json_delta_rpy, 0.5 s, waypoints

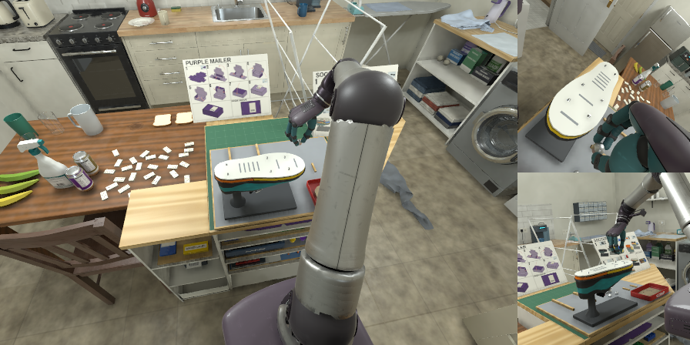R 532 -183 254, 0 0 -100, 8 100 0, 10, tips 15 32 124, 24 58 126, 6 57 125, -10 43 56, -22 42 51. Base. Camera 16 128 770, 62 -20 -76, -31 -95 0

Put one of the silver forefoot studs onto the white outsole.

{"arm": {"position": {"x": -25.6, "y": 57.6, "z": -7.9}, "rotation": {"roll": 0.2, "pitch": 0.5, "yaw": 47.6}, "grip": 0.00, "thumb": {"thumb_x": 1.1, "thumb_y": 11.6, "thumb_z": -3.2}, "index": {"index_x": -1.5, "index_y": -7.1, "index_z": -2.4}, "middle": {"middle_x": -0.1, "middle_y": -3.9, "middle_z": -1.7}, "ring": {"ring_x": -0.1, "ring_y": 0.2, "ring_z": -0.2}, "little": {"little_x": 0.7, "little_y": -0.8, "little_z": -0.4}}, "base": {"forward": 0.1, "left": 0.2, "turn_left": 0.0}}
